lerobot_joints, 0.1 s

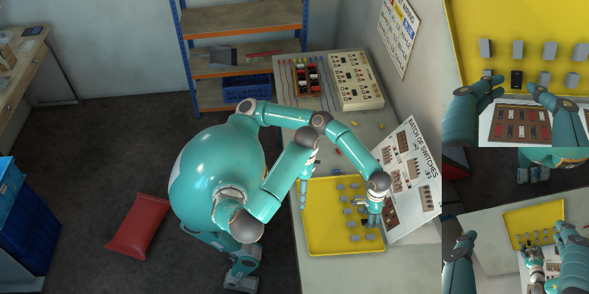R joints 9 139 67 105 -35 104 152, 320 -190 1153, 0 0 -100, 0 100 0, 126, tips 0 -75 146, 12 74 147, -12 74 147. L joints 138 12 -110 45 -50 78 154, 572 -114 875, 0 -1 -100, -18 98 0, 36, tips 0 27 145, 12 -26 146, -12 -26 146. Torso joints 367. Base. Camera 300 -937 2188, -20 64 -74, 98 17 -12
{"right_j1.pos": 8.5, "right_j2.pos": 139.4, "right_j3.pos": 66.9, "right_j4.pos": 104.9, "right_j5.pos": -35.1, "right_j6.pos": 104.2, "right_j7.pos": 152.1, "right_grip.pos": 100, "right_thumb_x.pos": 0.0, "right_thumb_y.pos": -74.9, "right_thumb_z.pos": 145.6, "right_index_x.pos": 11.5, "right_index_y.pos": 73.6, "right_index_z.pos": 146.7, "right_middle_x.pos": -11.5, "right_middle_y.pos": 73.6, "right_middle_z.pos": 146.7, "left_j1.pos": 138.4, "left_j2.pos": 12.2, "left_j3.pos": -110.4, "left_j4.pos": 45.3, "left_j5.pos": -50.1, "left_j6.pos": 77.8, "left_j7.pos": 153.7, "left_grip.pos": 28, "left_thumb_x.pos": 0.0, "left_thumb_y.pos": 27.1, "left_thumb_z.pos": 145.4, "left_index_x.pos": 11.5, "left_index_y.pos": -26.0, "left_index_z.pos": 146.4, "left_middle_x.pos": -11.5, "left_middle_y.pos": -25.8, "left_middle_z.pos": 146.2, "t1.pos": 367.4, "forward.pos": 0.0, "left.pos": 0.0, "turn_left.pos": 0.0}

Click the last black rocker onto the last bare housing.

{"right_j1.pos": 8.5, "right_j2.pos": 139.5, "right_j3.pos": 66.9, "right_j4.pos": 104.8, "right_j5.pos": -35.1, "right_j6.pos": 104.2, "right_j7.pos": 152.1, "right_grip.pos": 100, "right_thumb_x.pos": 0.0, "right_thumb_y.pos": -74.9, "right_thumb_z.pos": 145.6, "right_index_x.pos": 11.5, "right_index_y.pos": 73.6, "right_index_z.pos": 146.8, "right_middle_x.pos": -11.5, "right_middle_y.pos": 73.6, "right_middle_z.pos": 146.8, "left_j1.pos": 138.2, "left_j2.pos": 12.4, "left_j3.pos": -110.5, "left_j4.pos": 45.6, "left_j5.pos": -50.2, "left_j6.pos": 77.5, "left_j7.pos": 153.7, "left_grip.pos": 28, "left_thumb_x.pos": 0.0, "left_thumb_y.pos": 26.8, "left_thumb_z.pos": 145.5, "left_index_x.pos": 11.5, "left_index_y.pos": -25.6, "left_index_z.pos": 146.3, "left_middle_x.pos": -11.5, "left_middle_y.pos": -25.4, "left_middle_z.pos": 146.1, "t1.pos": 367.4, "forward.pos": 0.0, "left.pos": 0.1, "turn_left.pos": 0.0}
